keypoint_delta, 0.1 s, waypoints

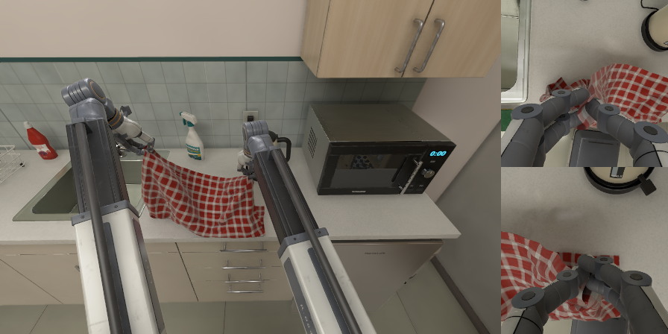R -7 557 639, -8 94 33, 100 8 2, 0, tips 0 -4 146, 12 1 147, -12 8 146. L -346 422 605, 19 90 39, 98 -19 -3, 0, tips 0 10 145, 12 -4 146, -12 -4 146. Camera 763, 0 63 77, 100 0 0

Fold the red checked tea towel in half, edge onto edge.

R544448504501497511510497511t500512494i500491495m500492497 L519488511484501509484498508t500490495i500507496m500507497
